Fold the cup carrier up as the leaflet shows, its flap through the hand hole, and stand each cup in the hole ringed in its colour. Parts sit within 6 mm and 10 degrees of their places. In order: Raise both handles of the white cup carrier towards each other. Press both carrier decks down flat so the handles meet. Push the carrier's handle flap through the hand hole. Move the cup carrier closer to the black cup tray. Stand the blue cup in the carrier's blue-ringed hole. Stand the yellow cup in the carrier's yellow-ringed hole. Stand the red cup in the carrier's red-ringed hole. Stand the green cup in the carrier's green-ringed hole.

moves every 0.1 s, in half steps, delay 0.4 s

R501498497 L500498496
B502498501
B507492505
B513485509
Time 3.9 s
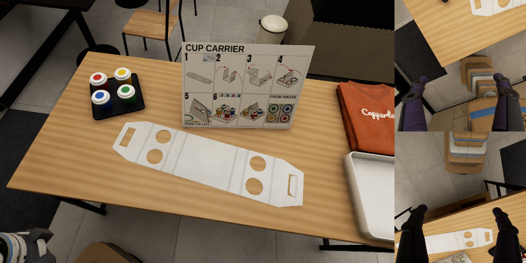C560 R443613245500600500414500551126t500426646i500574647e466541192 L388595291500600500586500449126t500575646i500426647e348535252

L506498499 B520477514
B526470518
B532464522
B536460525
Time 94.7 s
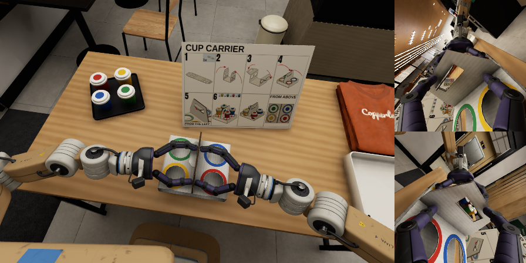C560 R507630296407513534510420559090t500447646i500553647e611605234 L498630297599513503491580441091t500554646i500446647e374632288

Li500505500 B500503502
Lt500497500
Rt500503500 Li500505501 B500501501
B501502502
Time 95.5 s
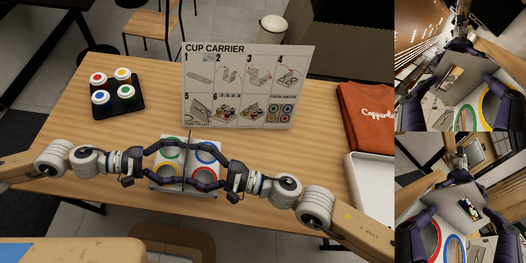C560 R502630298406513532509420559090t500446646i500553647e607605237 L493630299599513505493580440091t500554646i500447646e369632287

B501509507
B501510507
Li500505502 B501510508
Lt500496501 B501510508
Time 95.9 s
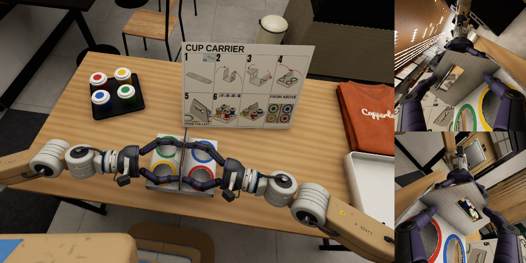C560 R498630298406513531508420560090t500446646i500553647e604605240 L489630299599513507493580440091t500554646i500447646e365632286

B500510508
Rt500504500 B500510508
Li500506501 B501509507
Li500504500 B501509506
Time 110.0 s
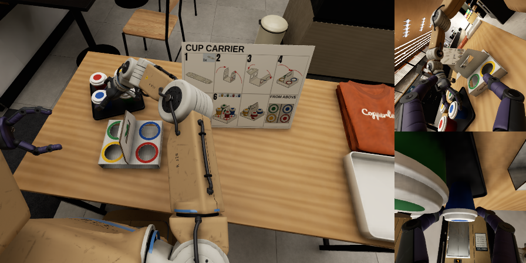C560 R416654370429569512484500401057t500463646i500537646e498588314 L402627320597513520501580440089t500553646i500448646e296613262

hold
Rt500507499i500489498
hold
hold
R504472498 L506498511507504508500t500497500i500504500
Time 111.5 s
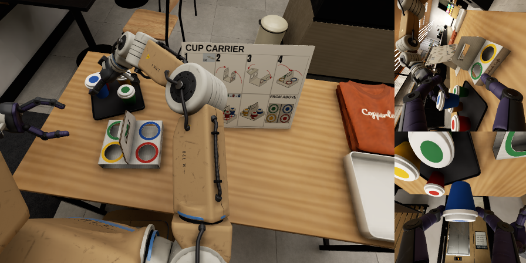C560 R424629368429569512484500401055t500464646i500536646e511570308 L406629332593532515476589460075t500549646i500457646e304613280

R607494462e585508465 L517504543524508528500
R599504452e584510458 L518504545525508529500
R581518444e576520460 L518504545524510528500
R545540432 L516504546524510528500
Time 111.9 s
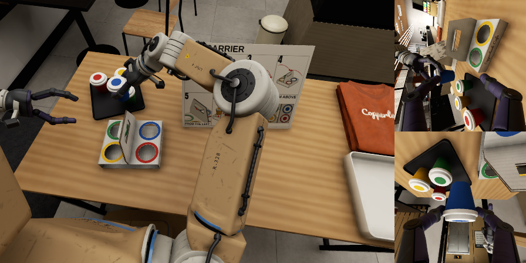C560 R447627361429569512483500401055t500464646i500536646e532566301 L409631343586548516455587479077t500547646i500454646e313607292

R507556425 L518504545524508528500
R490548437 L515504544524508528500
R490534453 L515506544525510529500
R495516475 L515504544527510529500
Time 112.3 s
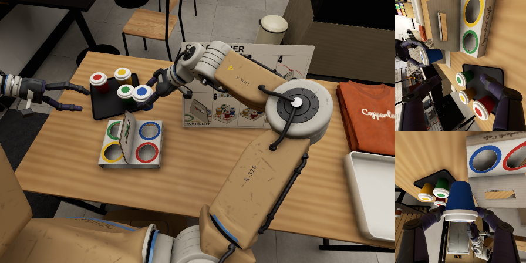C560 R466629351429569513483501401055t500464646i500536646e549570292 L413633353576562519437578499077t500547646i500454646e323599301

R497504490 L516504546527508529500e557464521
L515504544524508528500e558464518
L515506544524510528500
L515506544526510527500
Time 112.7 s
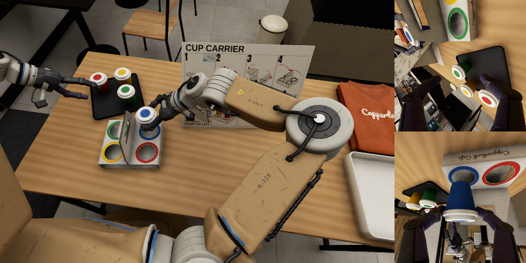C560 R464639339429569512483500401055t500464646i500536646e553573290 L416635363564572526423562517077t500547646i500454646e334592308

L517506543526510527500
L516504541526508527500
L514506542524508528500
L513504536521508522500
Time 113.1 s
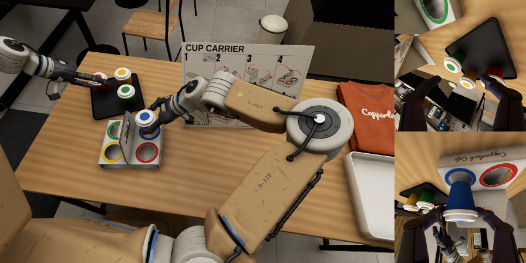C560 R464639339429569512483500401055t500464646i500536646e553573291 L419637374551579535415540533077t500547646i500454646e347585311

L511504528517506518500
L506502524516506516500
L507502521515506515500
L504500511509502509500
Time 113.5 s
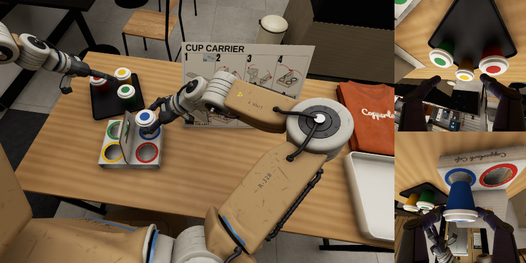C560 R464639339429569512483500401055t500464646i500536646e553573291 L422639384538580546412516544077t500547646i500454646e359582312

hold
hold
hold
hold
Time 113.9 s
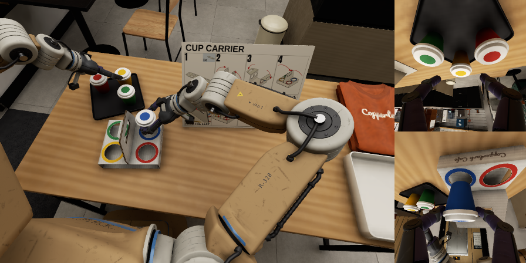C560 R464639339429569512483500401055t500464646i500536646e553573291 L424640390531579553413501549077t500547646i500454646e365582313

hold
R496498497 L497498495
hold
hold
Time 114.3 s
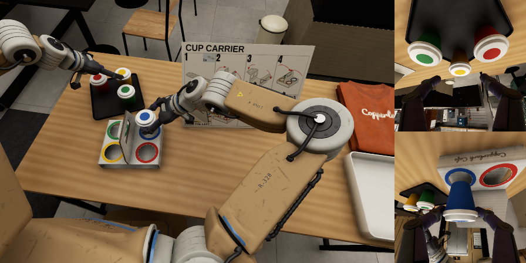C560 R464639339429569512483500401055t500464646i500536646e553573291 L424640390530579554413500549077t500547646i500454646e365582313

hold
R493510499 L505518509i500501500
R491524500 L512538521t500496500i500506500
R494532501e495530516 L514546526t500497500i500503500
R495534498e497532515 L514544526t500497500i500505500
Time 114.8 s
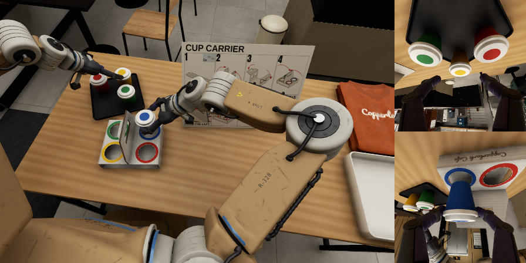C560 R464639339429569512483500401055t500464646i500536646e553573291 L424640390530579554413500549077t500547646i500454646e365582313

R496536497e499532514 L513540525t500499500i500499500
R498534496e498526513 L511530519i500499500
R501532497e494516510 L505516509
R498528496e492516511
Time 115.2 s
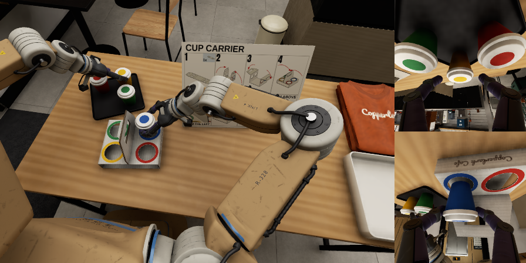C560 R463646339429569512483500401055t500464646i500536646e552578293 L427649396530579553413500549071t500544646i500457646e374589313

R496514497
hold
hold
hold
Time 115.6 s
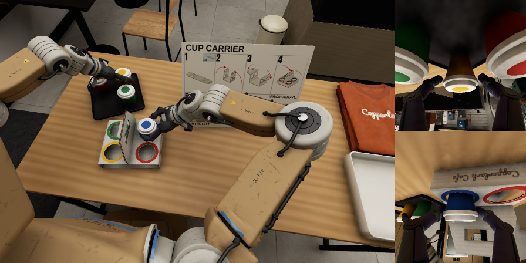C560 R463654339429569512484500401055t500464646i500536646e552582295 L429654399530579553413500549071t500544646i500457646e382593312

Rt500503500i500495500 Lt500495500i500505500
Rt500499500i500500501
Rt500498500i500502500 Lt500495500i500505500
Rt500496500i500504500 Lt500495500i500505500
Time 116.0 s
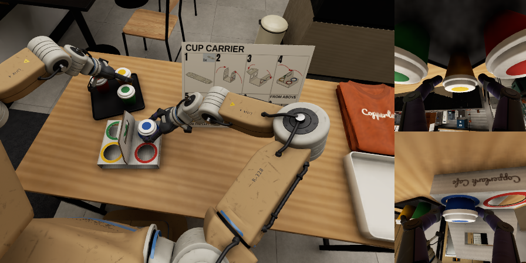C560 R463654339429569512483500401055t500464646i500535646e552582295 L429654399530579554413500549071t500544646i500457646e382593312

Rt500492500i500508500 Lt500495500i500505500
Ri500507500 Lt500495500i500505500
Lt500499500i500502500
Rt500499500 Lt500496499i500508499
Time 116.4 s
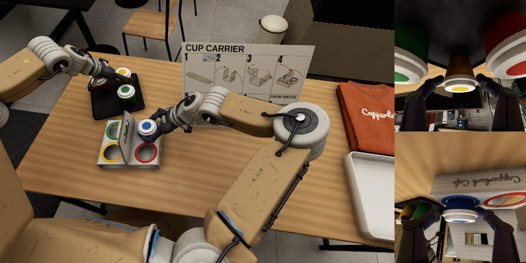C560 R463654339429569512483500401059t500462646i500538647e552582295 L429654399530579554413500549060t500538646i500462646e382593312

Lt500494499i500511499
hold
Lt500493499i500511499
Lt500492499
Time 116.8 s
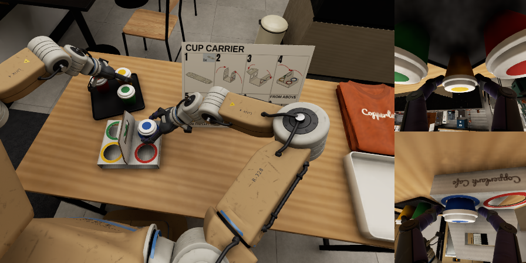C560 R463654339429569512483500401073t500455646i500544647e552582295 L429654399530579554413500549057t500536646i500463646e382593312

hold
hold
hold
hold
L495496491
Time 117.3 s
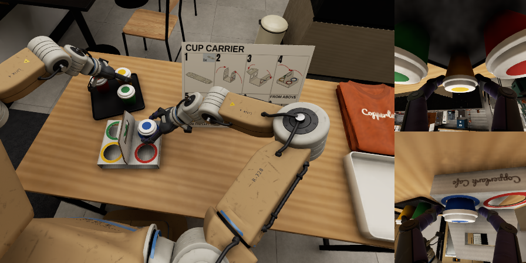C560 R463654339429569512483500401073t500455646i500544647e552582295 L429654399530579554413500549055t500535646i500464647e382593312

hold
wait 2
R511478496t500497500i500503500 L496474493500502500500
R525454495 L496446493500504500500
R531430506500504500500t500498500 L498420488500506500500
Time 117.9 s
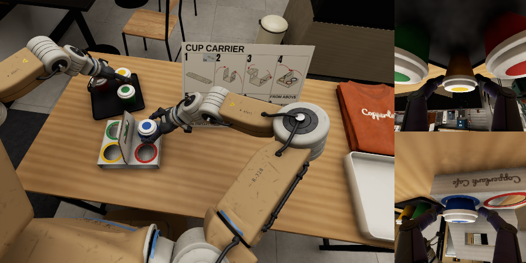C560 R463654339429569512483500401073t500455646i500544647e552582295 L429654399530579554413500549055t500535646i500464647e381593312

R529416523501508502500 L497404479500508500500
R511414549501514502500 L496402459500514500500
R489420568501520502500e469466515 L498416437500518500500
R478426576501522502500e458466523 L498452417500524500500e410462499
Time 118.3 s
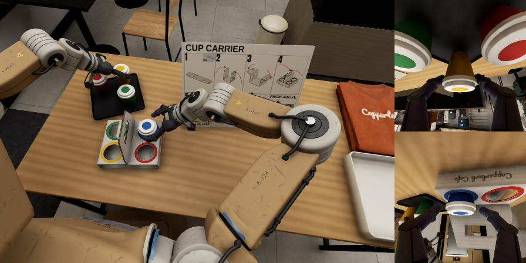C560 R467646340429569513482500402077t500453646i500547647e555579291 L429644399531579553414500551055t500535646i500464647e382587312

R477428579504524503500e456472524 L500484400499530498500
R474428578504526503500e453476526 L502504392497532499500
R470432578505528504500e446478530 L503514389497532499500
R454446575505530504500e436482533 L504520391500534500500
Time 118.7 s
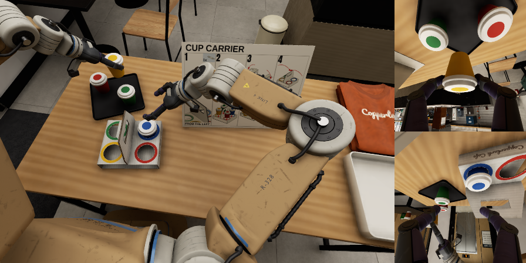C560 R467629353430568522469500405078t500453646i500547647e551572292 L429627387538579549421499562055t500535646i500464647e368576311

R437464573505534504500e425488539 L505522388499534498500
R419496556505536504500e422500541 L503522389497534499500
R408524537505536504500e422514541 L505520392497534499500
R406550515505532504500e421524539 L506522390498534501500
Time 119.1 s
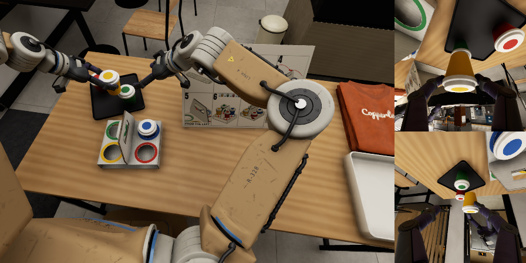C560 R461615371434566537451501413078t500453646i500547647e540566297 L431630364548578539438499578055t500535646i500464647e350577310

R411564501505528504500e424526532 L507518391498532501500
R414570493505526504500 L507518396497532499500
R415572490505524504500 L506518403497530499500
R418572488504522503500 L505514422498524501500
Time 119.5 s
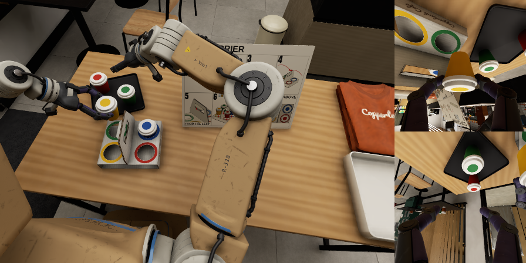C560 R442619381444563554431501428078t500453646i500547647e523568305 L432634341556578527458499591055t500535646i500464647e341580308

R421570489502522504500 L506510440498518501500
R438554491502518504500 L502504467
R458536491503512501500
R480518493
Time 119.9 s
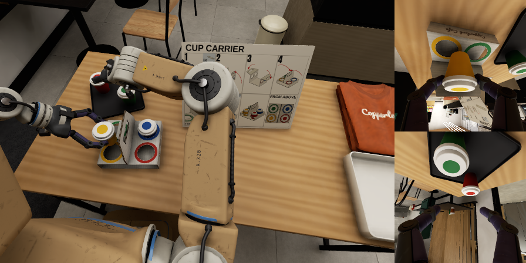C560 R424635380453560565419500441078t500453646i500547647e505575311 L433638321560579515478499597055t500535646i500464647e337582307

R495504496
hold
L503498496500502500500
hold
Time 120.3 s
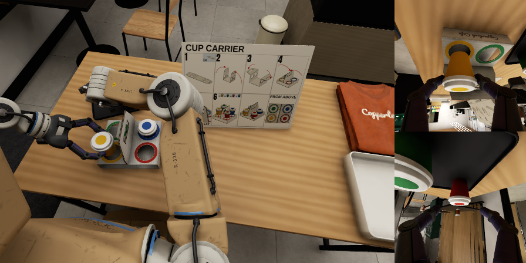C560 R414643379459559569414500449078t500453646i500547647e492582312 L433639317560579512481500598055t500535646i500464647e337583307

L502496499
L502496499
hold
hold
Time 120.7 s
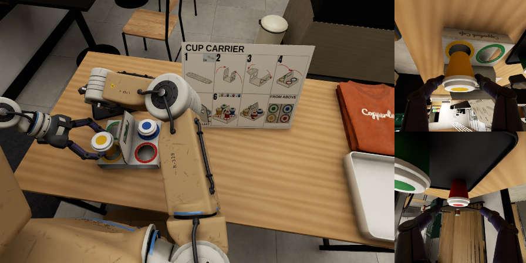C560 R414644379459559569414500449078t500453646i500547647e492582312 L433639317561579511482500598055t500535646i500464647e337583307

R504498498 L504498498
R506496499 L507498501
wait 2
R503498496
L501496497
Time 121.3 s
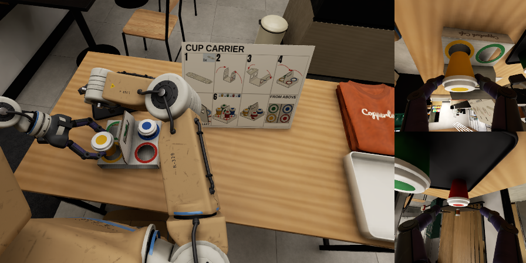C560 R414644379459559569414500449078t500453646i500547647e492582312 L433639318561579511482500598055t500535646i500464647e338583308

R502498499t500503500i500497500 L501498497
R494510515t500504500i500494500 L503508496500498500500
R487524530t500503500i500497500 L504522498
R482530537t500503500i500495500 L502530499
R479530537t500501500i500501500 L501534497e502522504
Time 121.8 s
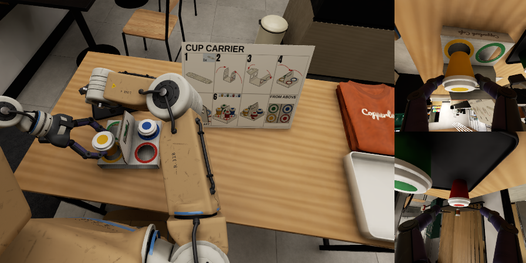C560 R415644379459559569414500449077t500453646i500547647e493582312 L434639318561579511482500598055t500535646i500464647e338583308

R480528534t500499500i500501500 L501534497e497522504
R483522527t500499500 L501534497e497524504
R493512515 L501532497
R499502503 L503526496
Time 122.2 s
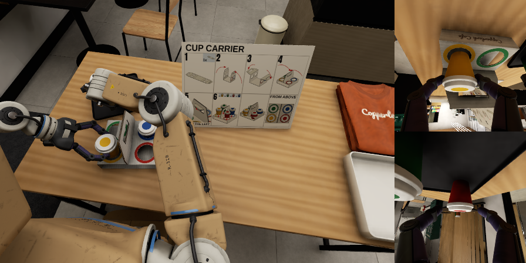C560 R411650387459559569414500449068t500457646i500542647e485590312 L434646318561579511481500598055t500535646i500464647e338587309

L503516496
hold
Lt500494499i500512497
Rt500505500i500495500 L502498499t500495499i500510498
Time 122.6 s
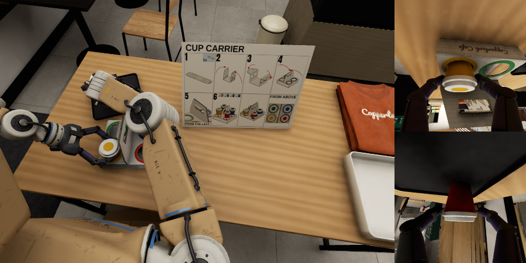C560 R408654392459559569414500449071t500456646i500543647e480595310 L434653318561579512481500598055t500535646i500464647e338592309

Lt500498500i500504500
Rt500505500i500495500 Lt500501500i500499500
Rt500505500i500495500 Lt500503500i500497500
Rt500505500i500495500 Lt500505500i500495500
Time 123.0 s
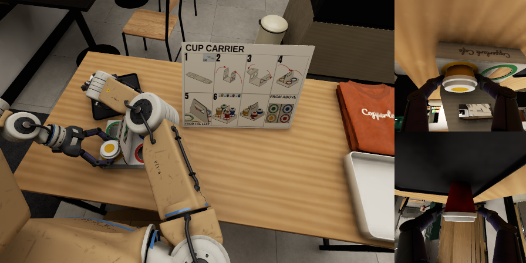C560 R408654392459559569414500449070t500457646i500543647e480595310 L434654318561579512481500598055t500535646i500464647e338593309

Rt500505500i500495500 Lt500509500i500491500
Rt500501500i500498500 Lt500507500i500494500
Rt500504499i500493499 Lt500504500
Rt500507499i500489498
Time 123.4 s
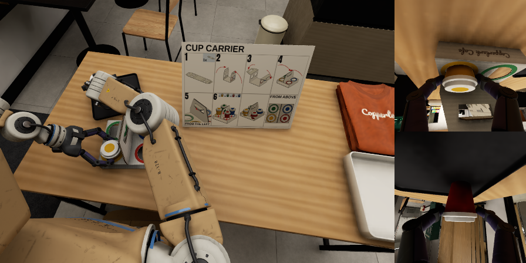C560 R408654392459559569414500449057t500463646i500537647e480595310 L434654318561579512481500598061t500539646i500461647e338593309

hold
Rt500507499i500489498
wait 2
Rt500507499
hold
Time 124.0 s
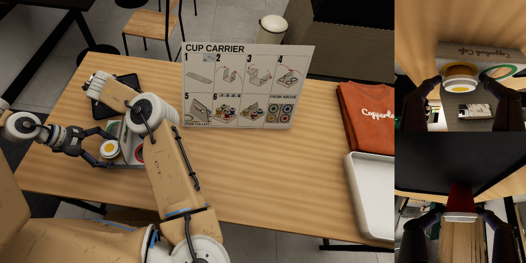C560 R408654392459559569414500449055t500464646i500536646e480595310 L434654318561579512481500598073t500545646i500455647e338593309

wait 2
R503472496 L495486496t500503500i500498500
R503444496 L488474495
R503418496500498500500 L486468496t500502500i500498500
R505404493500496500500 L487468501
R518400479500492500500 L485466510
R533412461500488500500 L482466521499500498500
R550434441500484500500e591438500 L482466530501500497500
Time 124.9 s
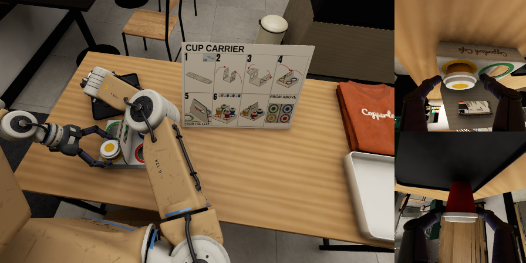C560 R408647392459559569414500449055t500464646i500536646e481589310 L432651317561579512481500598077t500547646i500454647e336590308

R560454422498482501500e607448496 L485472535501500497500
R565466414498480501500e612462491 L491482546501500497500
R567468413498478501500e609470483 L496492555501500497500
R567470413500478500500e606476476 L495498557501500497500
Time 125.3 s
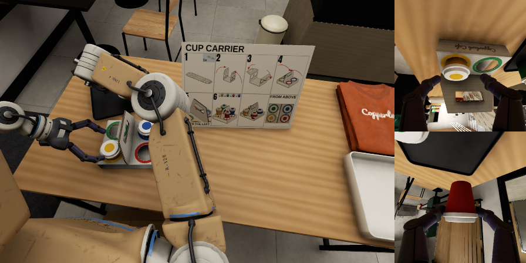C560 R412628386454559567418500443055t500464646i500536646e494575310 L428644321561578511481500598077t500547646i500454647e332587306

R565470414500478500500e597482469 L497498557503498496500
R564468417497478499500 L497498557502498495500
R567470413497478499500 L497498557502500495500
R563472415498480501500 L497498557503500496500
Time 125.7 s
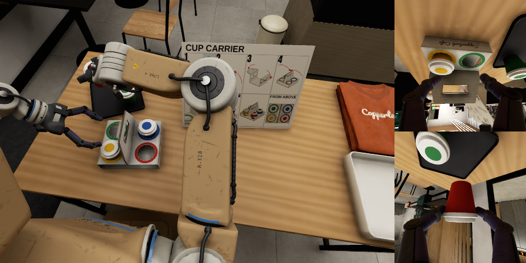C560 R426620368445558559427500432055t500464646i500536646e518567306 L426642332563577511482501598077t500547646i500454647e331588305

R563472415498480501500 L497498557
R565478414499478498500 L495498557503498496500
R566486412499478498500e582516437 L495496557502498495500
R563504415497478499500e577528437 L496496555
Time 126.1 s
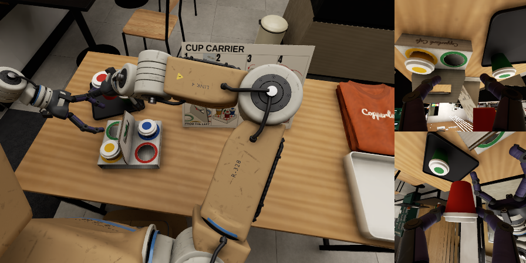C560 R439614350436558550438500421055t500464646i500536646e539565297 L425642345566574512482501598077t500547646i500454647e333589307

R561524419497480499500e575544441 L495498553503500496500
R549554435498484501500e557558458 L497498552503500496500
R532580450500486500500e541562475 L496498550503498496500
R522594465499488498500e526562490 L494496542
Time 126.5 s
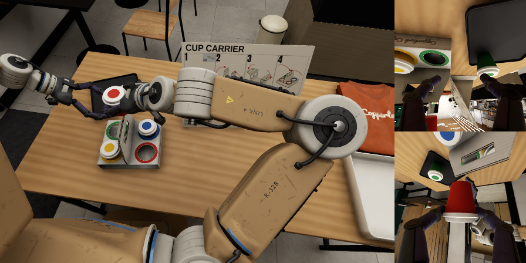C560 R453610332430558540450501413055t500464646i500536646e557568283 L425642357568572513481501598077t500547646i500454647e339589309

R514594476497490499500e520560498 L493498533501500497500
R507572487498490501500e511546503 L497498527501500497500
R503552494500492500500e501530506 L497498524
R501526497
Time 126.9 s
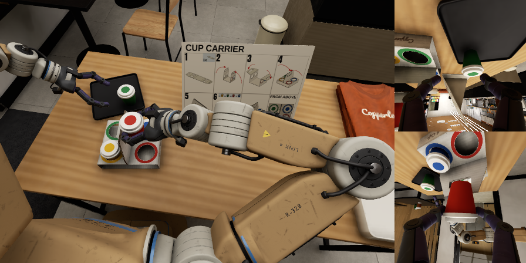C560 R463624320425558532461500408055t500464646i500536646e567581276 L424642369570571513481500598077t500547646i500454647e346589311

R498506496
L498496496
hold
hold
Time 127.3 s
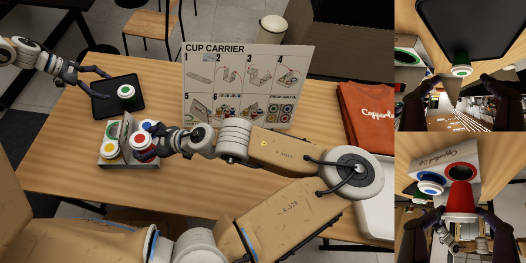C560 R464639317424559527466500406055t500464646i500536646e568588277 L423642375570570513481500598077t500547646i500454647e351589313

hold
hold
R497496499
R493498499 L495498496
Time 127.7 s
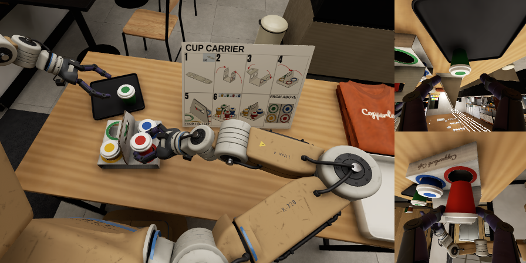C560 R464639317424559527466500406055t500464646i500536646e568588277 L423642375570570514481500598077t500547646i500454647e351589313

hold
L495498496
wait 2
R497510499 L511508499t500499500i500501500
R496524502 L525520500t500495500i500507500
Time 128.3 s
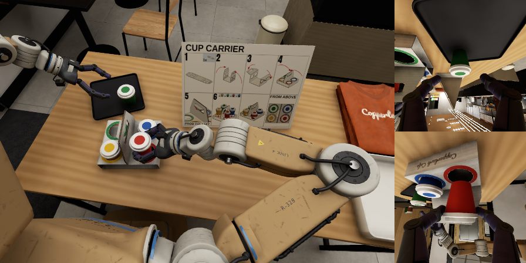C560 R463639317424559527466500406055t500464646i500536646e568588278 L423642375570570514481500598077t500547646i500454647e350589312

R498532501 L534528500t500497500i500503500
R499532498 L535530501501500497500t500497500i500505500
R498534496 L533530502t500499500i500499500
R498534496 L529524502t500500499
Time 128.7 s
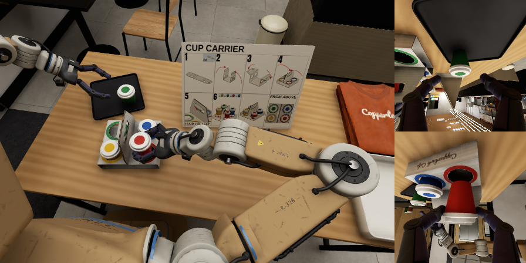C560 R463641318424559527466500406055t500464646i500536646e567589279 L425643375570570513481500598076t500547646i500454647e353590313

R499534498 L525522500t500501500
R499526498 L521518500t500501500
R499514498 L511510499
hold
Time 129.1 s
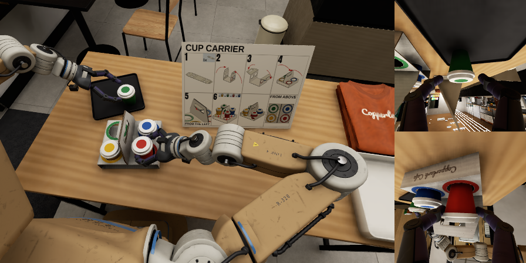C560 R463649318424559527466500406055t500464646i500536646e567594280 L432650377571569513481500598069t500544646i500458647e360595314

R496498497
hold
L497498495
Rt500505499i500492499 Lt500495500i500505500
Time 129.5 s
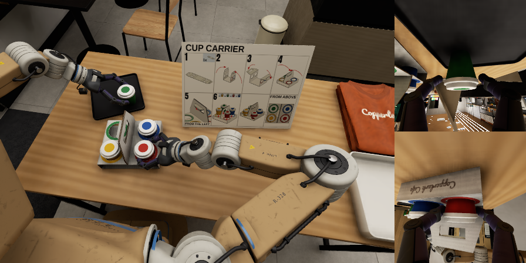C560 R463654318424559527466500406055t500464646i500536646e567596280 L436654377571569513481500598071t500544646i500457647e363596315

Rt500502500i500497500
Rt500499500i500501500 Lt500495500i500505500
Rt500497500i500503500 Lt500495500i500505500
Rt500495500i500505500 Lt500495500i500505500
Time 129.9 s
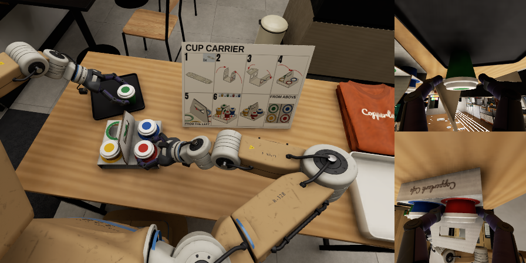C560 R463654318424559527466500406054t500464646i500536646e567596281 L436654377571569514481500598071t500544646i500457647e363596315

Rt500491500i500509500 Lt500495500i500505500
Rt500493500i500506500 Lt500499500i500502500
Rt500496500 Lt500496500i500507499
Lt500494499i500511498
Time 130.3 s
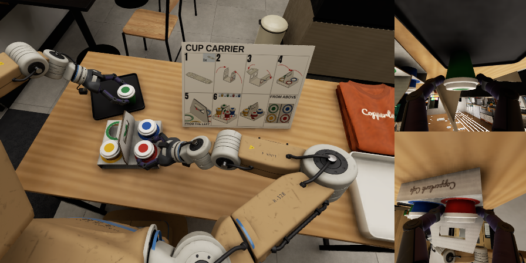C560 R463654318424559527466500406059t500462646i500538646e567596281 L436654377571569514481500598059t500538646i500463647e363596315

hold
Lt500492499i500511498
L498496496i500511498
hold
